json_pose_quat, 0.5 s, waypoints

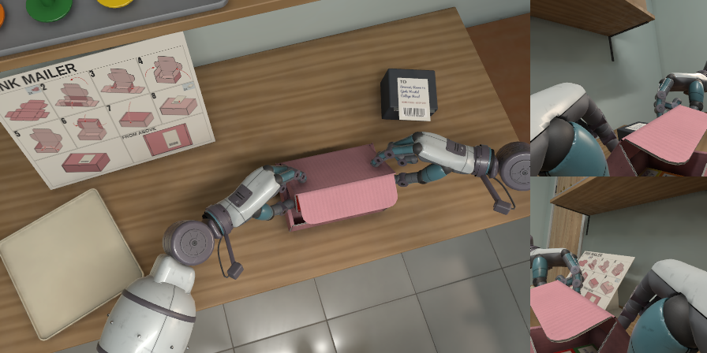R 794 -119 147, 9 68 -73, 69 48 54, 22, tips 21 29 154, 22 89 155, 9 54 88. L 808 90 147, 0 -70 -71, -61 57 -56, 25, tips 21 -26 153, 22 -90 155, 8 -54 93. Camera 619 225 1007, 26 -10 -96, -29 -96 2
{"right": {"position": [0.794, -0.119, 0.147], "rotation": [0.097, -0.361, -0.856, -0.357], "gripper": 0.022, "thumb": [0.021, 0.029, 0.154], "index": [0.022, 0.089, 0.155], "middle": [0.009, 0.054, 0.088]}, "left": {"position": [0.808, 0.090, 0.147], "rotation": [0.120, 0.298, -0.877, 0.358], "gripper": 0.025, "thumb": [0.021, -0.026, 0.153], "index": [0.022, -0.090, 0.155], "middle": [0.008, -0.054, 0.093]}}

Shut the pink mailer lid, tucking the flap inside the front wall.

{"right": {"position": [0.789, -0.126, 0.147], "rotation": [0.096, -0.362, -0.850, -0.370], "gripper": 0.049, "thumb": [0.021, 0.006, 0.156], "index": [0.021, 0.113, 0.157], "middle": [0.009, 0.054, 0.092]}, "left": {"position": [0.798, 0.091, 0.131], "rotation": [0.113, 0.296, -0.870, 0.379], "gripper": 0.019, "thumb": [0.022, -0.032, 0.152], "index": [0.023, -0.085, 0.153], "middle": [0.008, -0.054, 0.090]}}
